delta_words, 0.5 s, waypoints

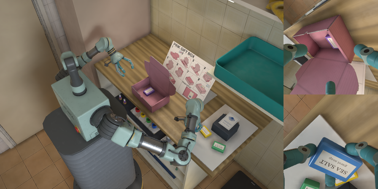R 231 1300 828, 0 100 0, 53 0 85, 52, tips 0 -33 146, 30 17 146, -31 17 146. L -165 1225 1279, 54 74 -39, -43 65 63, 82, tips 0 49 146, 42 -24 146, -42 -25 147. Base. Camera 2191, -4 76 65, 100 5 0

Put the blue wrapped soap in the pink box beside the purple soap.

R left 119 up 26 away 174 cw 13 close 15t500509497i485494495m515494496 L right 0 tipaway 0 close 1t500500500i500500500m500500500 B500500500
